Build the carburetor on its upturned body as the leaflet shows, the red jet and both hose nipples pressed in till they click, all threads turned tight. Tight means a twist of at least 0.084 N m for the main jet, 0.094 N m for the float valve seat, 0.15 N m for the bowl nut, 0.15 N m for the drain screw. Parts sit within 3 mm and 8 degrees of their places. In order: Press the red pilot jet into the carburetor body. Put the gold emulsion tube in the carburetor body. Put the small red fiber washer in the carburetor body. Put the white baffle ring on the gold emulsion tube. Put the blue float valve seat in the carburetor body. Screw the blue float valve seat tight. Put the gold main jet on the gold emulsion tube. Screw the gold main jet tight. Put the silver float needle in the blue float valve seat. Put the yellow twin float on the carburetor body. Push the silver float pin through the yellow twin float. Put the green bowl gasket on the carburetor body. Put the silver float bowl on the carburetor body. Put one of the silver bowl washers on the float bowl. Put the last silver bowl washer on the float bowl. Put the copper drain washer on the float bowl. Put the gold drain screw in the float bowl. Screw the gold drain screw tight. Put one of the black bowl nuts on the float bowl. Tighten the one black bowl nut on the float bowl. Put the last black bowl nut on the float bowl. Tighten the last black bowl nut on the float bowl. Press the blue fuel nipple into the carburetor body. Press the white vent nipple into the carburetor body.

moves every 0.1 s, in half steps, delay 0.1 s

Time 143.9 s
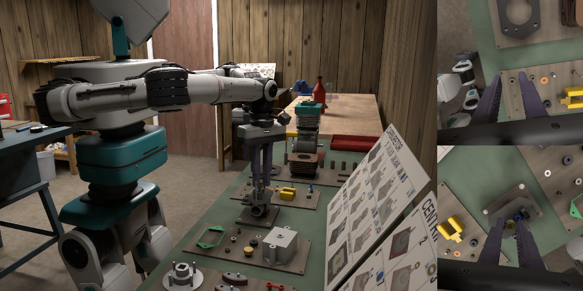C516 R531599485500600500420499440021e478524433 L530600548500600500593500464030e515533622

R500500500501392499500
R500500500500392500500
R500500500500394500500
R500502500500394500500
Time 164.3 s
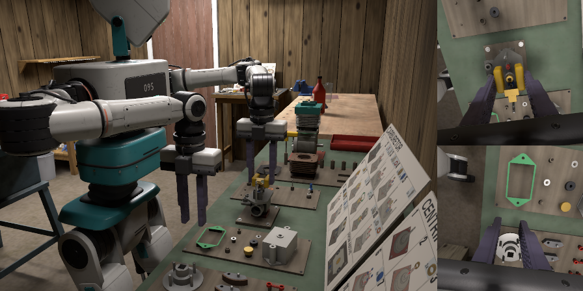C516 R487600436500600500593500464031e429530388 L531598485500600500593500464047e530528560

L500522500
L500520500
L500518500
L500514500
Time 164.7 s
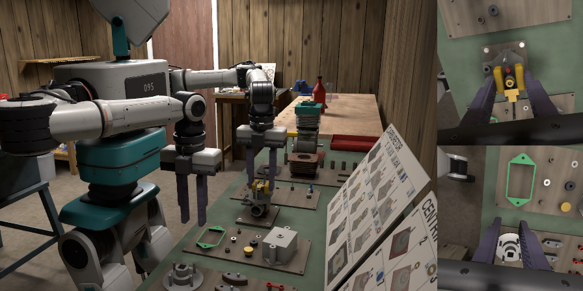C516 R487600436500600500593500464031e429530388 L531602485500600500593500464047e530530560

L500508500
hold
hold
L500500500500500500510
L500500500500500500509
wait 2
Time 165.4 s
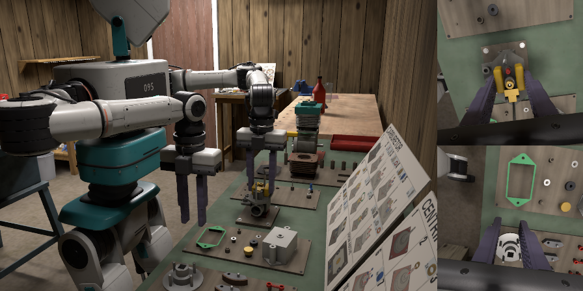C516 R487600436500600500593500464031e429531388 L531603485500600500593500464053e530530560

hold
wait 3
L500478500
L500452500
L500424500
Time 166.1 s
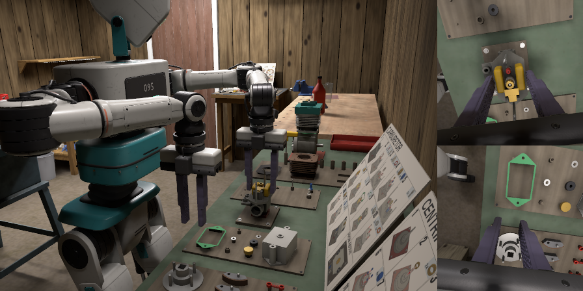C516 R487600436500600500593500464031e429530389 L531600485500600500593500464056e530528560

L503412506500504497493
L521434528505524486500
L540464551513548474486
L549488562516560468500
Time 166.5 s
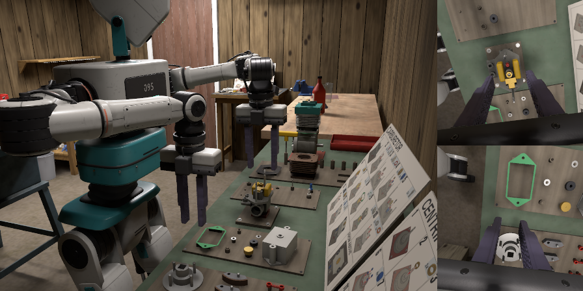C516 R487600436500600500593500464031e429531388 L534585489507600502588494452045e529520564

L551498565516562466493
L551500565516564466500
L551500562516564466493
L551500559516562466500
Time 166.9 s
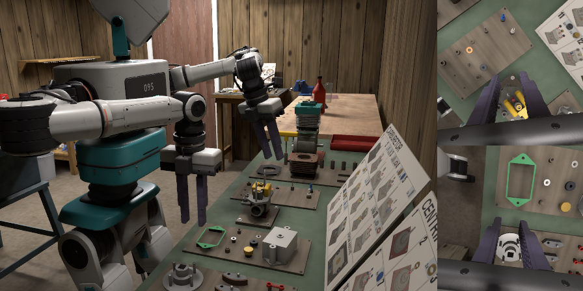C516 R487600436500600500593500464031e429531388 L546584503535594503552484416028e529517578

L550500561516562466493
L548500559515564467500
L547502558515564467492
L548516557516562466500
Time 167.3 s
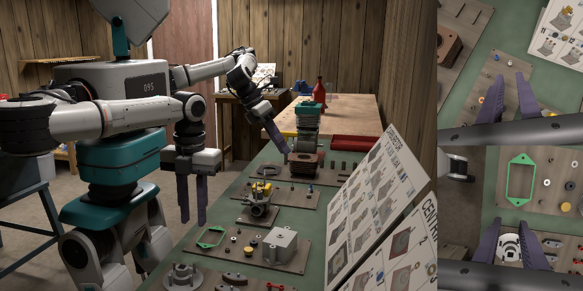C516 R487600436500600500593500464031e429531388 L556584516557582491503487401013e525519600

L543534551516558468500e459532605
L528560535511540477500e471536569
L513578518505520489500
L504572507503508497500
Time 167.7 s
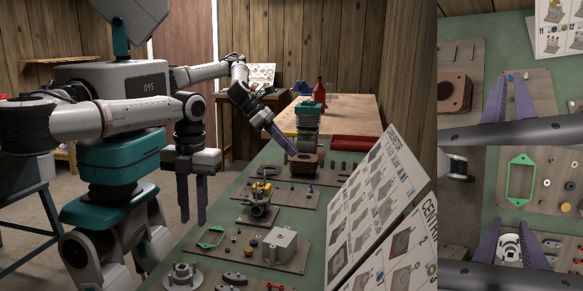C516 R487600437500600500593500464031e429530389 L564594525566571475466499406013e520527615

L501550501
L500524500
hold
hold
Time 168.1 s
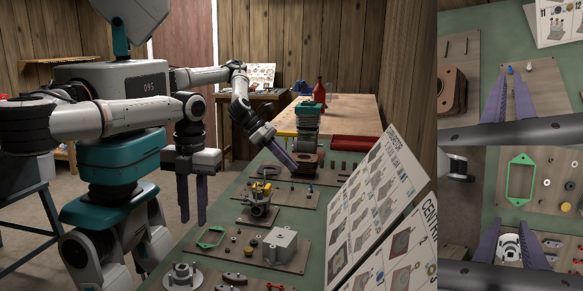C516 R487600436500600500593500464031e429530388 L564603526566571475464500407013e520530614

L500520500
L500540500
L500542500
L500530500
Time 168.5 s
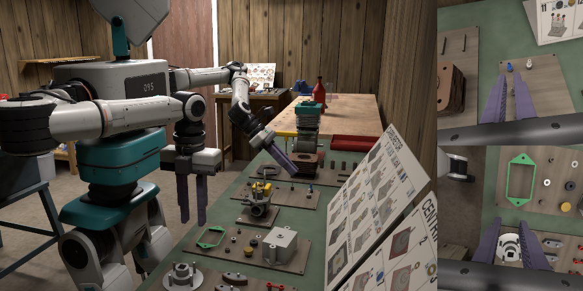C516 R487600436500600500593500464031e429530389 L564608526566571475464500407013e521533613

L500514500
L500504500
hold
L500500500499500499487
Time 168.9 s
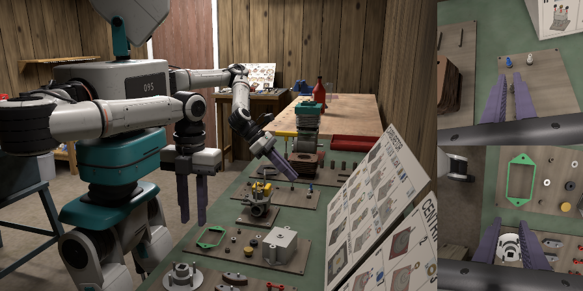C516 R487600436500600500593500464031e429530389 L564611526566571475464500407013e521534612

hold
L500500500500500500500
hold
hold
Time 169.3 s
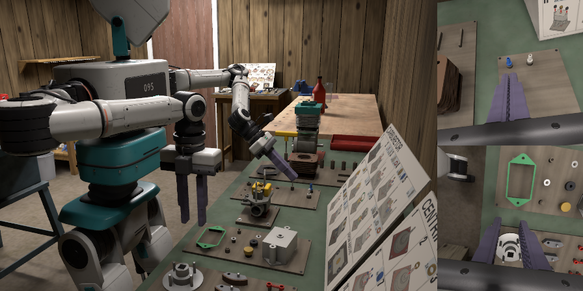C516 R487600436500600500593500464031e429530389 L564611526566571474464500407001e521535613

hold
L500488500
L500476500
L500464500
L500452500
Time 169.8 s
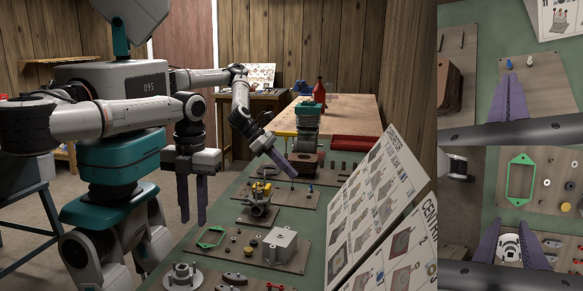C516 R487600436500600500593500464031e429530389 L564608526566571474464500407001e521533614

L500430500e492464509
L499412499499498501500e489454512
L493400493492490503500e490456510
L484402488482480508500e494464500
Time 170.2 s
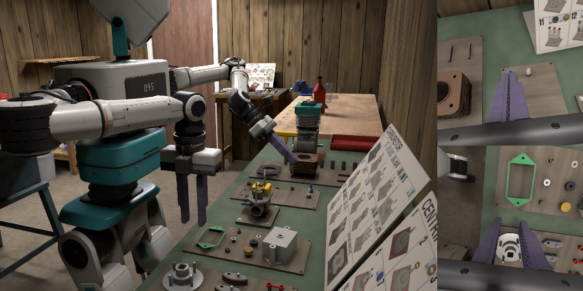C516 R487600436500600500593500464031e429530389 L564591526566571474466498406001e518524616

L475422480472468512500e504472487
L468446473464458515500e513480471
L465472467458454515500e519490468
L465490467457454517500
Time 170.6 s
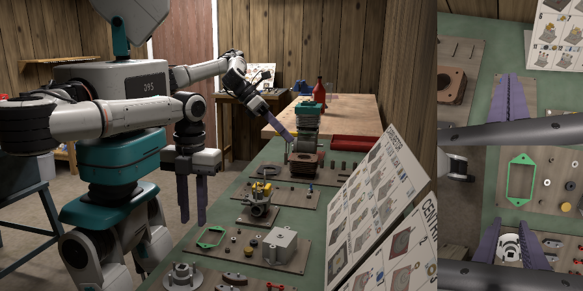C516 R487600436500600500593500464031e429530389 L558576521566571475492474404001e520520611

L465498470457454517500
L465500470457454517500
L464500469457454517500
L464500469457454517500
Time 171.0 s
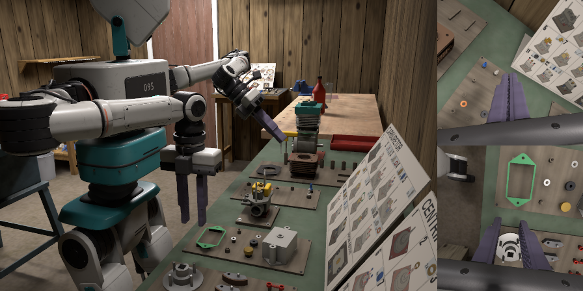C516 R487600436500600500593500464031e430530389 L550575514566571475528445421001e525521602

L464500469457454517500
L464500469457454517500
L464500469457454517500
L465502470457454517500e513516446
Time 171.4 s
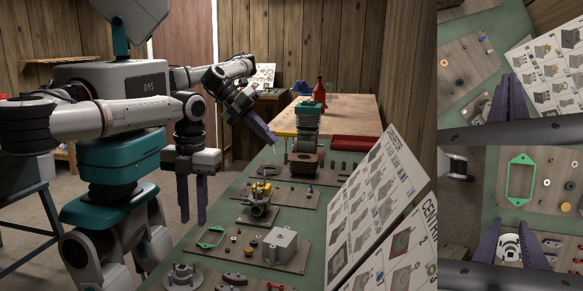C516 R487600436500600500593500464031e430530389 L542575507566571475558431457001e529525591

L465502470457454517500e511514447
L464500469457454517500
L464500469455454518500e504506443
L464500469455454518500e498478443
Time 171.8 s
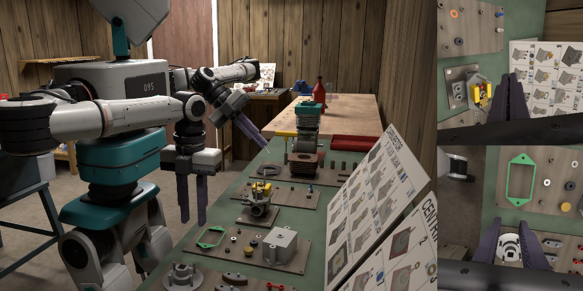C516 R487600436500600500593500464031e430530389 L534575500566571474574433504001e531528579

L464500469457454517500e495460444
L464500469457454517500e490454441
L464500469458454518500e487452444
L465500470458454518500e486462445
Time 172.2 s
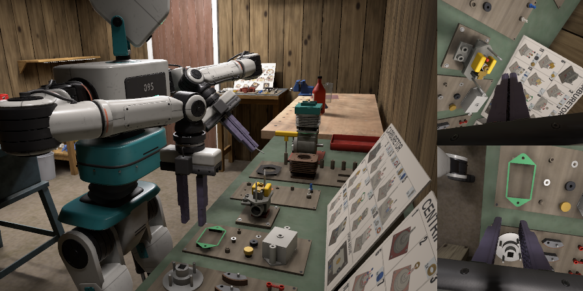C516 R487600436500600500593500464031e430530389 L526575493566570474572451549001e529518566

L465500470455454518500e483468448
L464500469455454518500e477466446
L462502470458454518500e476466447
L467510471459456517500e479480450
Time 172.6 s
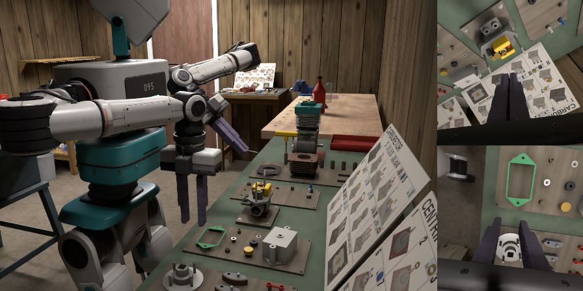C516 R487600436500600500593500464031e430530389 L519575486566571475552481583001e525511554

L477546481471470511500e490518455
L490586490486486506500e502550463
L497602497e503560470
L499596499499500501500e502556477
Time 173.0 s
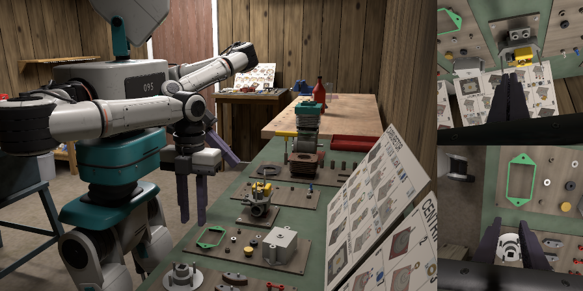C516 R487600436500600500593500464031e430530389 L515588483566571475536500593001e524518545

L497574500e499544480
L499550501
L500526500
L500510500
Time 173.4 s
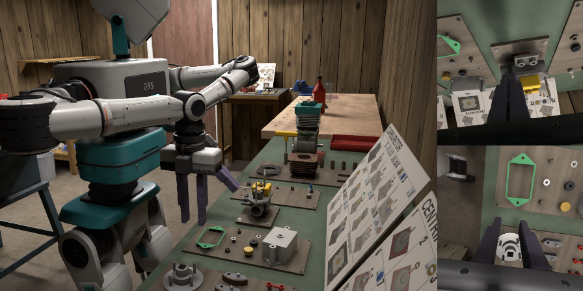C516 R487600436500600500593500464031e430530389 L514602483566571475536500593001e524526543

hold
hold
L504498498
L508500497
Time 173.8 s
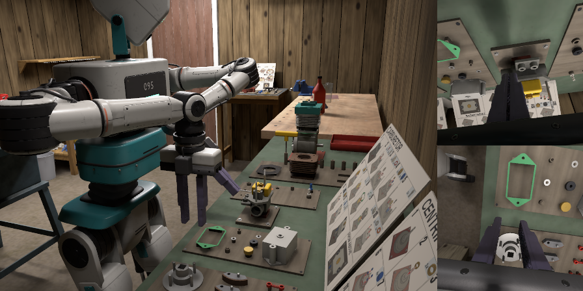C516 R487600436500600500593500464031e430530389 L515603482566571474536500593001e524526543

L510500498
L507500498
L504500498
hold
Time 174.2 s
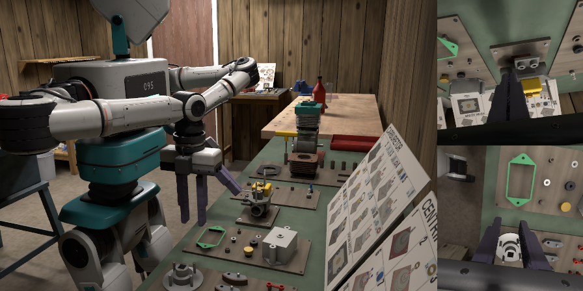C516 R487600436500600500593500464031e429530389 L516603482566571474536500593001e525525544

hold
L500500500
hold
L504500498
L508500497
L513500495
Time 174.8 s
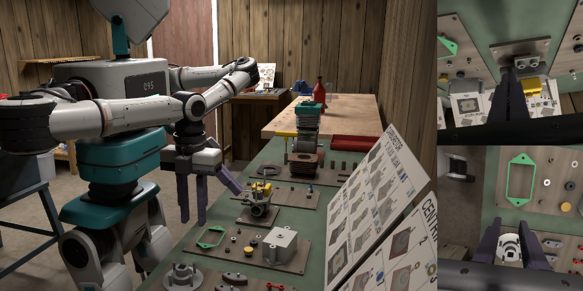C516 R487600436500600500593500464031e430530389 L517603482566571474536500593001e525525544

L513500495
L510500495
L510500495
L510500495
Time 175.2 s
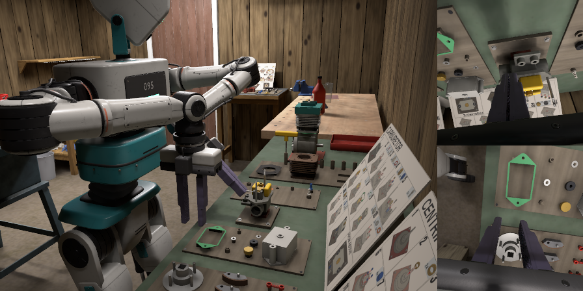C516 R487600436500600500593500464031e430530389 L520603481566571475536500593001e525525545

L510500495
L511500497
L511500497
L511500497
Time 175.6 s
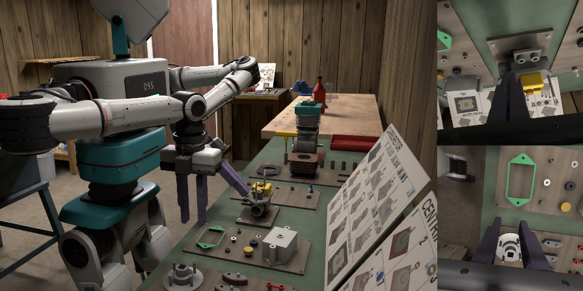C516 R487600436500600500593500464031e429530389 L522603480566571474536500593001e526525546

L510500495
L506500497
hold
hold
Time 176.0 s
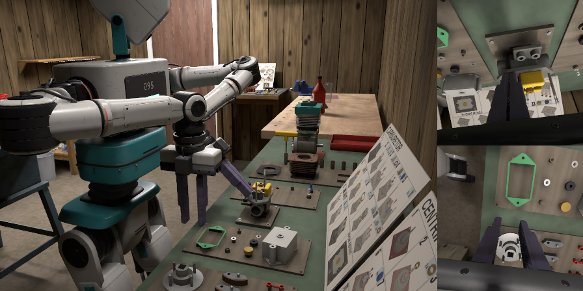C516 R487600436500600500593500464031e430530389 L523603479566571474536500593001e526525547

L500500500500498500510
L500500500500498500506
hold
hold
hold
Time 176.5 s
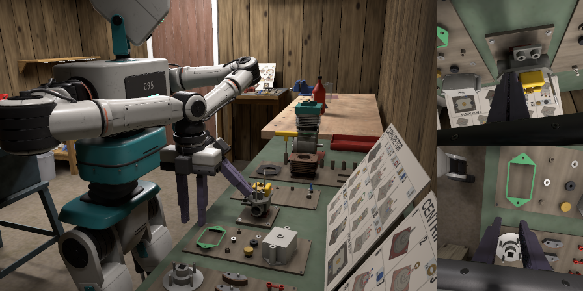C516 R487600436500600500593500464031e430530389 L523603479566571475535500593007e526525546

hold
hold
hold
L492500503
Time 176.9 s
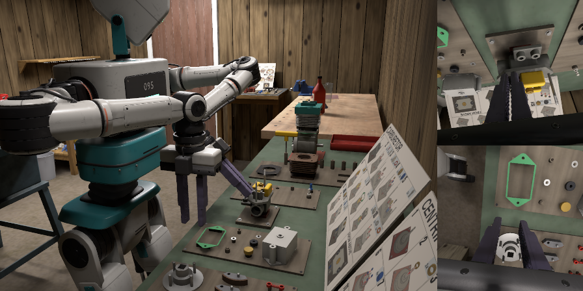C516 R487600436500600500593500464031e430530389 L523603479566571475536500593005e526525546

L486500506
L483500506
L486500506
L492500503
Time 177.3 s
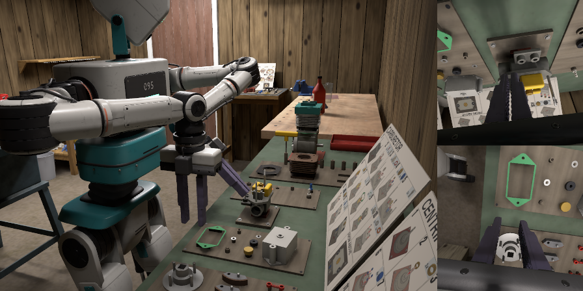C516 R487600436500600500593500464031e430530389 L520603481566571475536500593005e526525545

L496500502
hold
L500500500
L500496500
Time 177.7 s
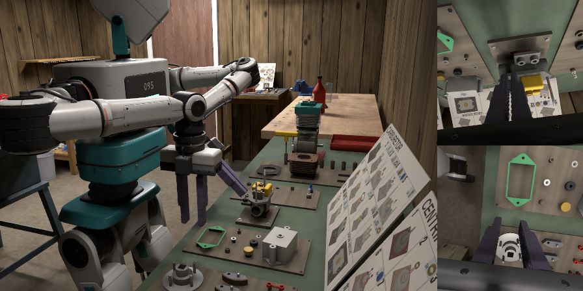C516 R487600436500600500593500464031e430530389 L520603481566571475536500593005e525526545

L500478500e499480504
L500456500e499466510
L500430500e499456518
L503414500503504500500e501450528
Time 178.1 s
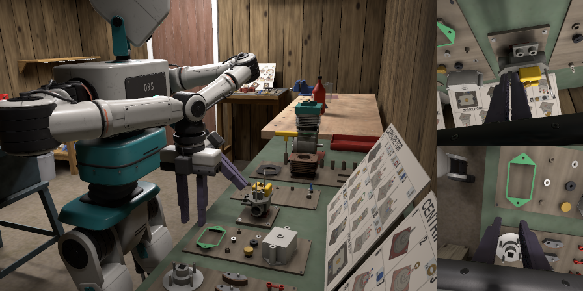C516 R487600436500600500593500464031e429530388 L519593481566571475536500593005e525519547

L508434500513526504500e507450556
L514462502524546509500
L519484504530558515500
L517496502534562516507
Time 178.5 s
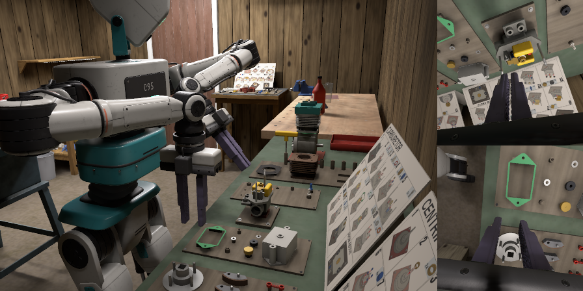C516 R487600436500600500593500464031e429530388 L522583481552579469562490578005e527511563

L517502502533564515500
L517502505533564515516
L519502509533564515500
L517500511534564513509
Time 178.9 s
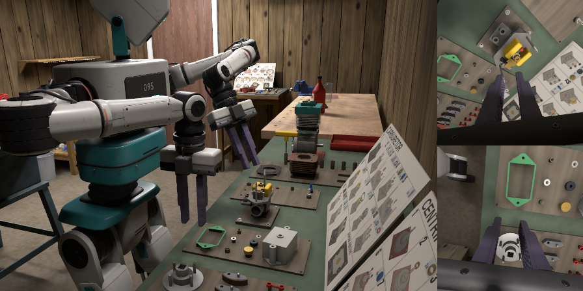C516 R487600436500600500593500464031e429530388 L526584482528592472591484537021e528511573

L517500511534564513500
L517500511533564515509
L520500514533564515500
L519504512533560512509
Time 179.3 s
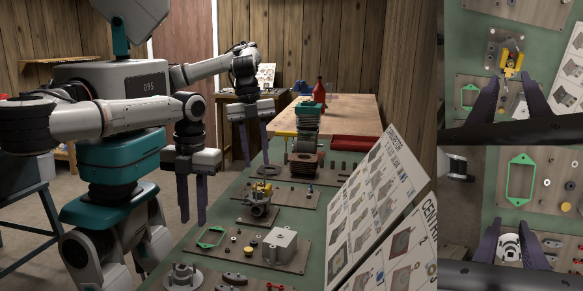C516 R487600436500600500593500464031e429530388 L530583485506599487599492488039e529514569

L513534510524546509500
L509564505514528505512
L506564505507512501500
L503546503
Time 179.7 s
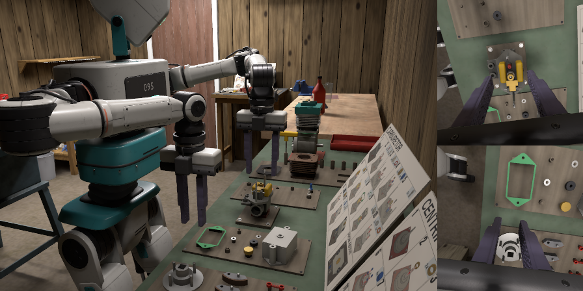C516 R487600436500600500593500464031e430530389 L532594487499600500593500464060e529520562

L500524500
L499508499
hold
hold
L500510500
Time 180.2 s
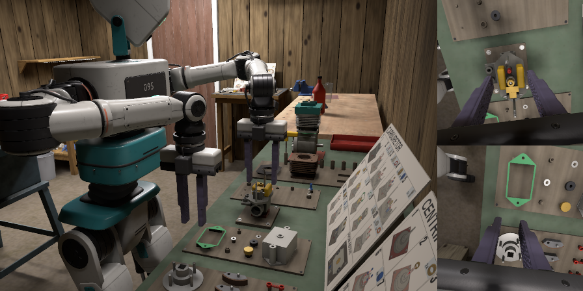C516 R487600436500600500593500464031e429530389 L532597487500600500593500464060e529521561

L500520500
L500524500
L500520500
L500512500
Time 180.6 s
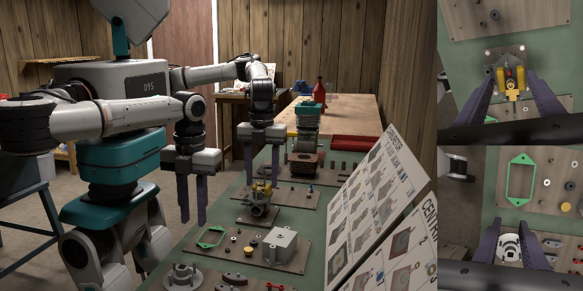C516 R487600436500600500593500464031e429530388 L532601487500600500593500464060e530524561

hold
hold
L500500500500500500487
hold
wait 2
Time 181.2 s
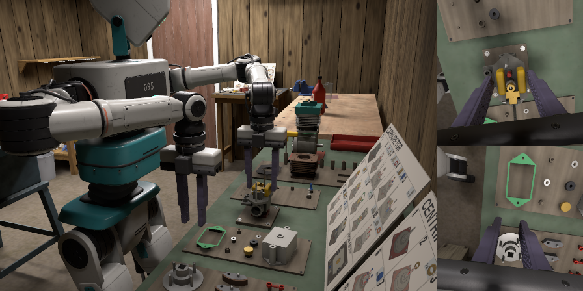C516 R487600436500600500593500464031e429530388 L532602487500600500593500464053e530524561

hold
L501500499500500500497
hold
L500500500
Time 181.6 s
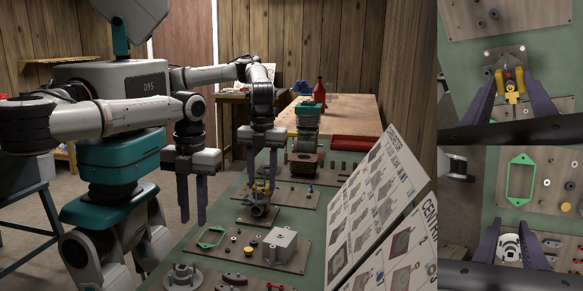C516 R487600436500600500593500464031e429530388 L532602486500600500593500464047e530524561

L500500500500500500496
L500500500500500500509
hold
hold
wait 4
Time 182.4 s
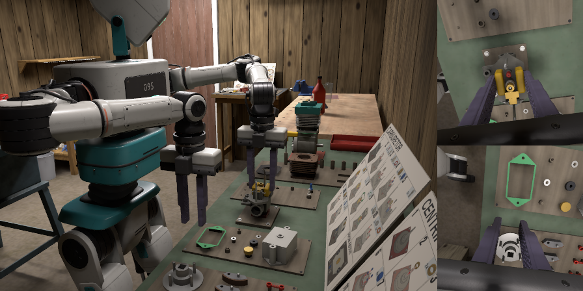C516 R487600436500600500593500464031e429530389 L532602486500600500593500464048e530524561

L500500500500500500510
hold
hold
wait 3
R508504515500498500500 L500478500
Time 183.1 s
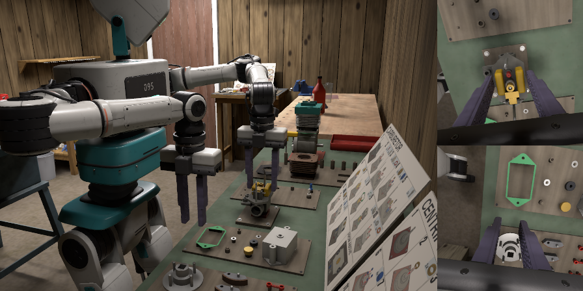C516 R487600436500600500593500464031e429530389 L532602486500600500593500464058e530524561

R518508531 L499454501
R531514549500496500500 L500430506
R537520560500494500503 L499422518e493456519
R533532558500494500500 L500444552
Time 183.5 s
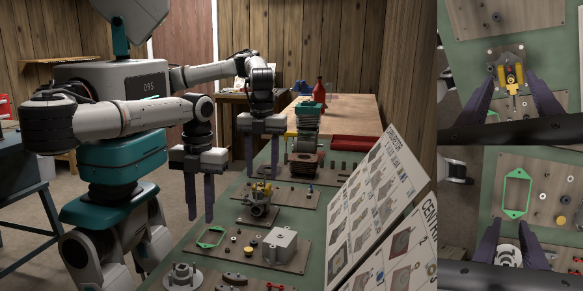C516 R493603446499600500594501467031e441532393 L532588488500600500593500464058e529517563

R525540546500496500535 L498478586
R516540526 L497496602
R506534508500498497500 L499500603
R500520500 L497500605
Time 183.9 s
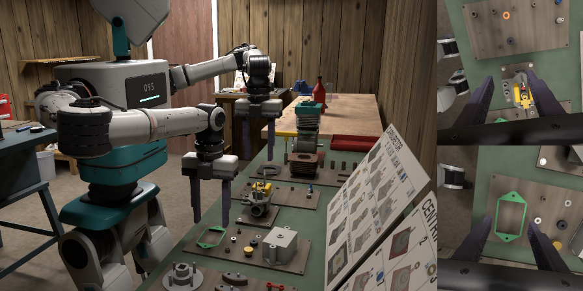C516 R497612453499600500595500469066e448536397 L532585508501600499593499464058e528516584

L497500605
L497502605e473508598
L497504605e465508599
L499508603
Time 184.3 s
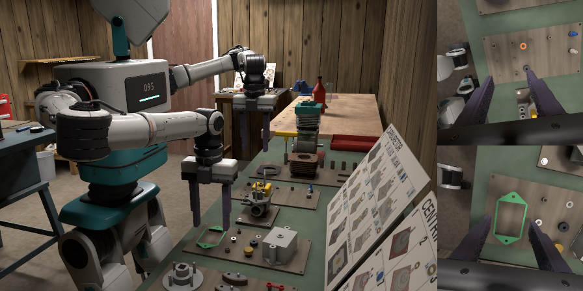C516 R497612452500600500595500469066e447536396 L531586531501600499593499464058e522518607

L499518598
L499542574
L499564545
L499564521
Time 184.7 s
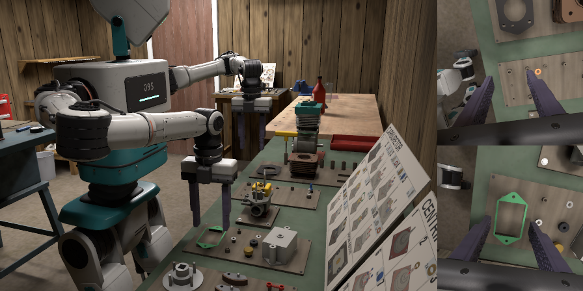C516 R497612452500600500595500469066e447536396 L530594547500600499593500464058e515524621

L499548507
L499524501
hold
hold
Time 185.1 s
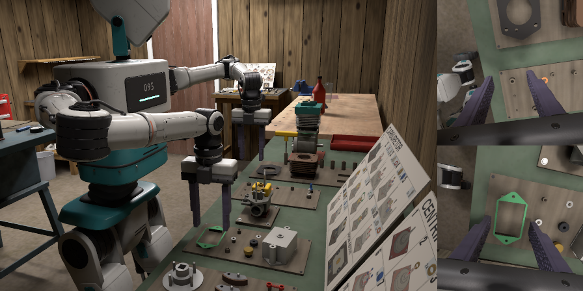C516 R497612452500600500595500469066e447536396 L530601548500600500593500464058e515527622

R500518500
R499534499
R499536499
R500526500
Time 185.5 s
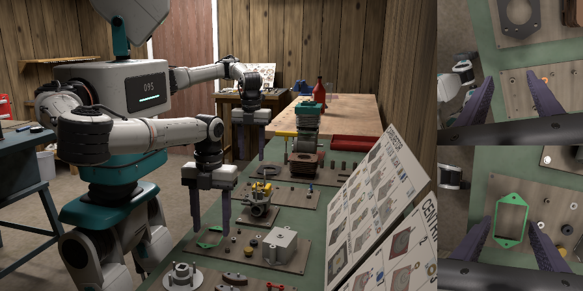C516 R497618452500600500595500469066e447539397 L530600548500600500593500464058e515527622

R499514501
hold
hold
R501500499
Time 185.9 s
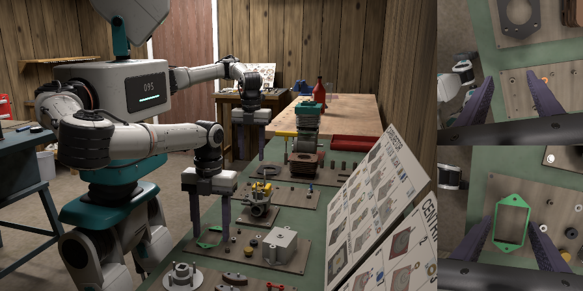C516 R496620452500600500595500469066e448540397 L530600548500600500593500464058e515527622

R501500499500502500486
hold
hold
hold
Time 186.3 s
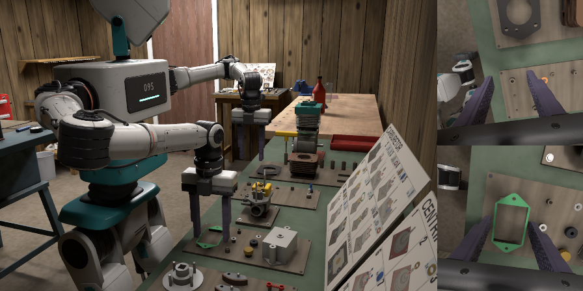C516 R497620452500600500595500468057e447540397 L530600548500600500593500464058e515527622

hold
hold
R500500500500498500492
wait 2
R500480500e500484500
